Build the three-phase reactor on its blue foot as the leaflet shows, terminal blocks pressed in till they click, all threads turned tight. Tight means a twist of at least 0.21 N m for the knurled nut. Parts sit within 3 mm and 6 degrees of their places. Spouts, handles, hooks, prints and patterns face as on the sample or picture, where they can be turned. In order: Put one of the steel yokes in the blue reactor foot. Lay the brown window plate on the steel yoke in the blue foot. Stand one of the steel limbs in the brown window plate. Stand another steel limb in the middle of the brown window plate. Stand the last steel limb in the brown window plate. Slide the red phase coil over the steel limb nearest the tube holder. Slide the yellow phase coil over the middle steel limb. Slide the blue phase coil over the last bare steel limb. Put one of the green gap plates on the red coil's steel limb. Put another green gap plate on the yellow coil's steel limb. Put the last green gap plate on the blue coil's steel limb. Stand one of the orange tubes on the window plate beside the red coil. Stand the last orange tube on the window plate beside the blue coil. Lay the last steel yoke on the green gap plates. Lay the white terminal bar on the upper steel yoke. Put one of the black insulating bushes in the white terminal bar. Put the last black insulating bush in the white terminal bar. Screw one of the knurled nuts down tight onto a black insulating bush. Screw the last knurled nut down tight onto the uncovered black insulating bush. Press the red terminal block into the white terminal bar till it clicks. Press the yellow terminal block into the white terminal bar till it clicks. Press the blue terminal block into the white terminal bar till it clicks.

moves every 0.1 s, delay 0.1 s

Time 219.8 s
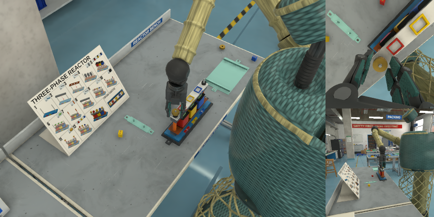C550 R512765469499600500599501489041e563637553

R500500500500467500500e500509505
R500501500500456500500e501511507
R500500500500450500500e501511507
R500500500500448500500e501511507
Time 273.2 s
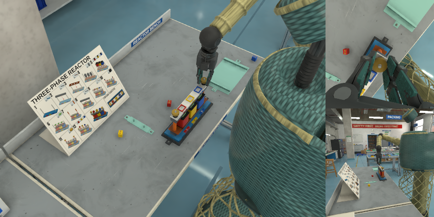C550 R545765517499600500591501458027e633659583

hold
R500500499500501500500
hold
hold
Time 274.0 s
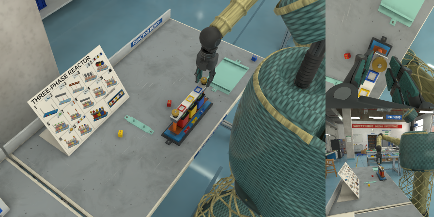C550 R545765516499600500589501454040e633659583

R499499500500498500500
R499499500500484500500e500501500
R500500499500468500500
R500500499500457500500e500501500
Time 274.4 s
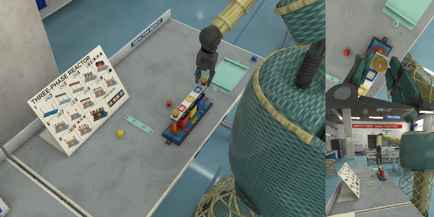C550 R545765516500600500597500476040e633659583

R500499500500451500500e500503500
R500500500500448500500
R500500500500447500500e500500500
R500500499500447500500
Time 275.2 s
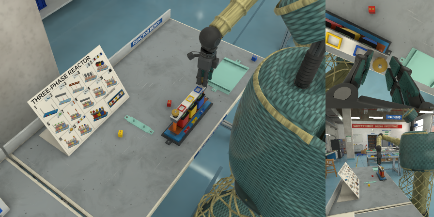C550 R545765516500600500526500596040e633659583

R500499499500448500500
R500500500500448500500e499500500
R500500500500448500500
R500500500500448500500e501502501
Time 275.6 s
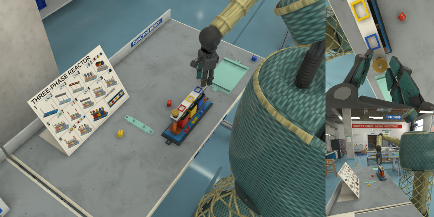C550 R545765516500600500451500587040e633659583

R500500500500448500500
R500500499500448500500e499501500
R499500499500448500500
R500500500500448500500e500502500
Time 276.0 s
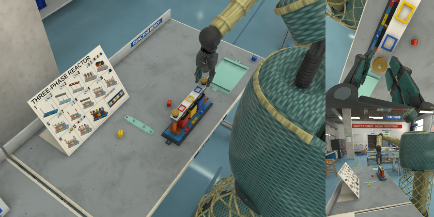C550 R545765516500600500404500527040e632659583

R500499500500447500500
R500500499500448500500e501502501
R500500499500448500500
R500500500499448500500e502502500
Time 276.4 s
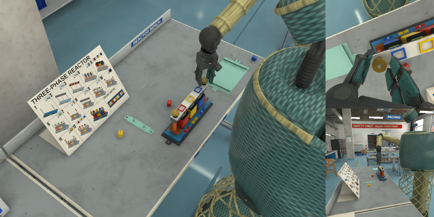C550 R545765516500600501413500451040e633660583

R500499500499448500500
R500500500500448500500e501501501
R499500500500448500500
R499500499500448500500e500502501
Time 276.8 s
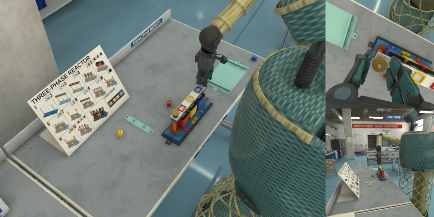C550 R545765516500600500473500404040e633659583

R500499499500450500500
R501500500500459500500e501501500
R500500500500470500500
R500500499500484500500
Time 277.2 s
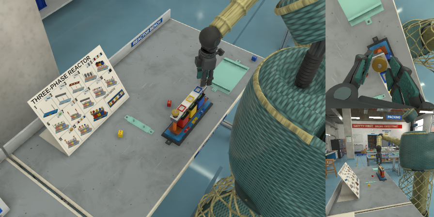C550 R545765516500600500534500406040e633660583

R499499499500495500500
hold
R500500500500500500476
hold
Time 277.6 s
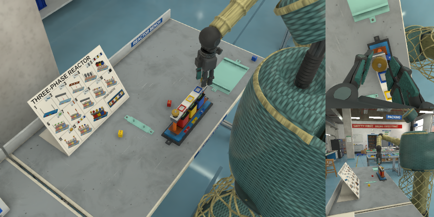C550 R545765516500600500538500408038e633659583

hold
hold
R500500499500503500500
R500500499500517500500e501502501
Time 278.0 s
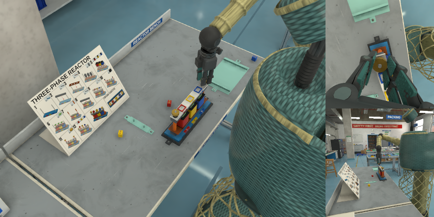C550 R545765517500600500537500407027e633659583

R500500499500532500500
R500500499500543500500e500501500
R500500499500549500500
R500500499500552500500e500501500
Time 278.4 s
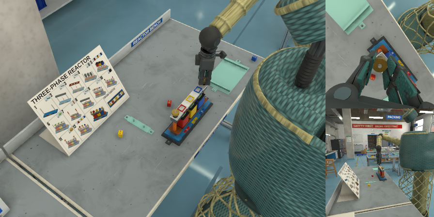C550 R545765517500600500479500402027e633659583

R500500499500553500500
R500500499500553500500e501502501
R500500499500552500500
R500500499500552500500e500500500
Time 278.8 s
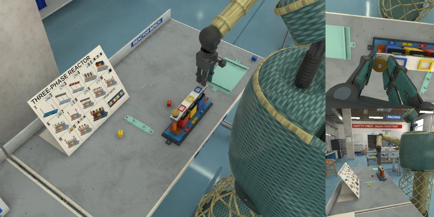C550 R545765517500600500416500446027e633660583

R500500499500552500500e500501500
R500500499500552500500
R500500499500552500500e500500500
R500500499500553500500e500503500
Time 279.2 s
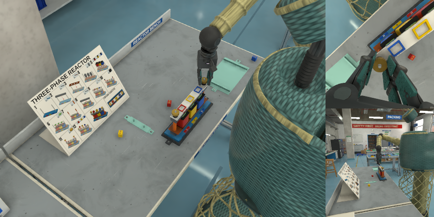C550 R545765517500600500402500521027e633659583

R500500499500553500500
R500500499500552500500e498500499
R499500499500552500500e499501500
R499500499500552500500e498501500
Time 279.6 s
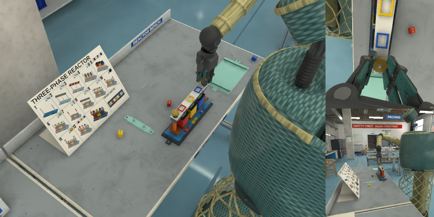C550 R545765517500600500446500584027e633660583

R499500499500552500500e499500500
R499500499500552500500e499500500
R499500499500552500500e499501500
R499500499500553500500
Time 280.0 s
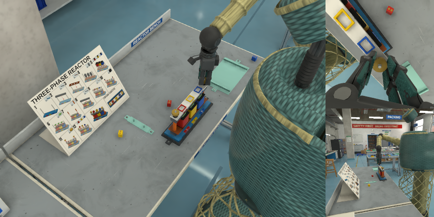C550 R545765517499600500521500598027e633659583

R499500499500553500500e499500500
R499500499500552500500
R499500499500552500500e499501500
R499500499500552500500
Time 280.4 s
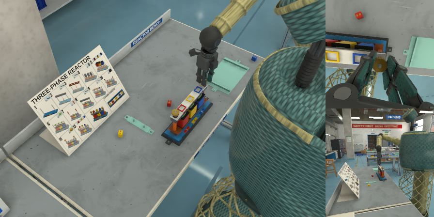C550 R545765517500600500584500555027e633659583

R499500499500553500500e499501500
R499500499500552500500
R499500499500550500500e500502501
R500500499500541500500
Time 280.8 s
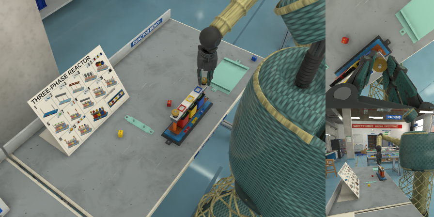C550 R545765517500600500598500480027e633659583

R500500499500530500500
R500500499500517500500
hold
hold
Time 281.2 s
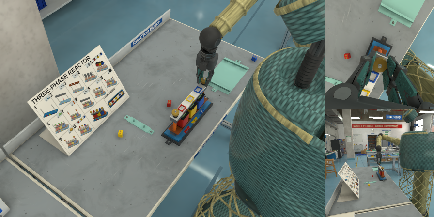C550 R545765517500600500588501453027e633659583

R500500499500499500514
hold
hold
hold
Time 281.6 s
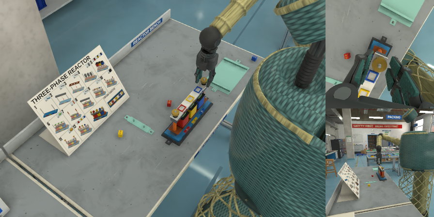C550 R545765516500600500589500454041e633659583

R499500500500498500500
R499500500500484500500e501503501
R500499500500468500500
R500499500500457500500e501501500
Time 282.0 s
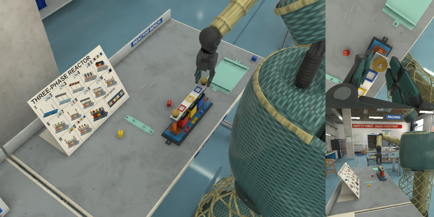C550 R545765516500600500597500476041e633659583

R500500499500450500500
R500500499500448500500e500501500
R500500500500448500500e500502500
R500500500500448500500e500501500
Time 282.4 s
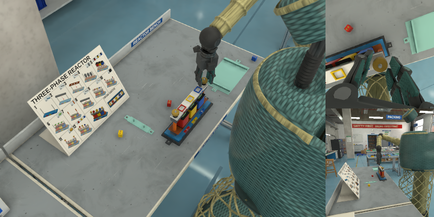C550 R545765516500600500587500550041e633659583

R500500500500448500500e500501500
R499500499500448500500
R500500499500448500500e499500500
R500499500500447500500e500503500
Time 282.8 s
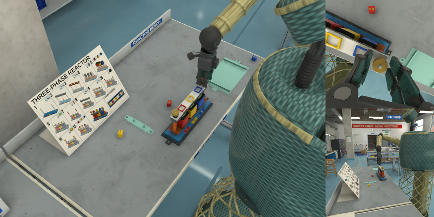C550 R545765516500600500526500596041e633659583

R500499500500448500500
R500500500500448500500e500500500
R500500499500448500500
R500500499500448500500e499501500
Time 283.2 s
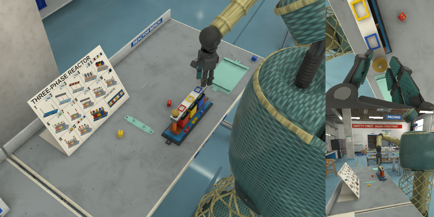C550 R545765516500600500451500587041e633659583

R499500500500448500500e500502501
R500500500500448500500
R500500500500448500500e500500500
R500499499500448500500
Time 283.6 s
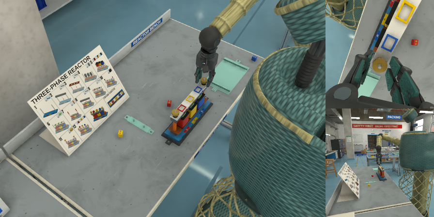C550 R545765516500600500404500527041e633659583

R500499499500448500500e500502500
R499500500500447500500
R500500500500447500500e500501500
R500500500500448500500
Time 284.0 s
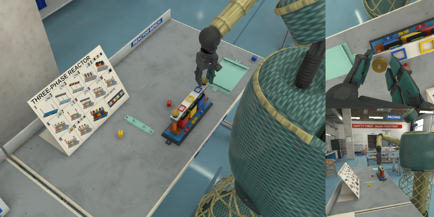C550 R545765516500600500413500450041e633659583

R500500499500448500500e501502501
R500500499500448500500
R500500500499448500500e502501500
R499499500499448500500e501502500
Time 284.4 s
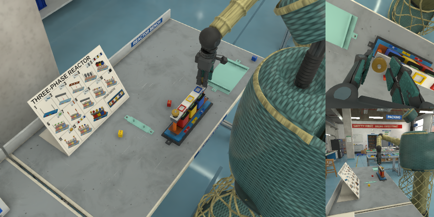C550 R545765516500600500473500404041e633660583

R500499499500450500500
R500500500500459500500e500500500
R500500500500470500500
R500500500500484500500
